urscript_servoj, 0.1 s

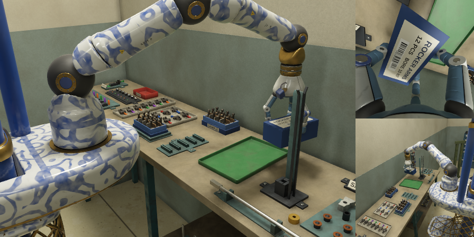R joints 32 56 21 62 -20 65 -93, 619 -219 145, 0 -1 -100, 13 99 -1, 80, tips 0 -63 146, 33 24 146, -33 24 146. Torso joints 523. Base. Camera -173 -809 539, 52 77 -37, 82 -57 -4
servoj([0.5556, 0.9803, 0.3703, 1.0841, -0.3447, 1.1347, -1.6319])
rq_move(111)
set_thumb([0.000, -0.063, 0.146])
set_index([0.033, 0.024, 0.146])
set_middle([-0.033, 0.024, 0.146])
set_torso([0.523])
set_base([0.000, 0.000, 0.0000])

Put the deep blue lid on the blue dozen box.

servoj([0.4856, 0.8840, 0.3409, 1.2644, -0.3090, 1.0457, -1.3889])
rq_move(138)
set_thumb([0.000, -0.029, 0.142])
set_index([0.030, 0.003, 0.142])
set_middle([-0.026, -0.001, 0.140])
set_base([0.000, 0.000, 0.0001])
